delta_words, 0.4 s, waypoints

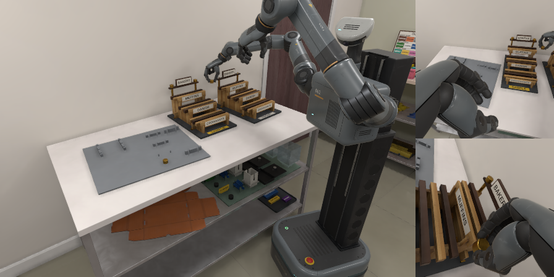R 12 496 1667, -5 100 0, -99 -5 10, 17, tips 17 30 123, 25 64 125, 6 63 124, -14 43 56. L 162 206 981, 30 85 44, 90 -10 -41, 29, tips 17 -24 123, 26 -70 125, 6 -70 124, -15 -70 121. Base. Camera 728, -1 48 88, 100 3 0

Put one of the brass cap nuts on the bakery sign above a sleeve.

R right 38 up 21 away 106 ccw 1 tipright 1 close 14t502511497i499493498m500495498r500500500 L right 0 tipaway 0 close 1t500500500i500501500r500500500 B500500501
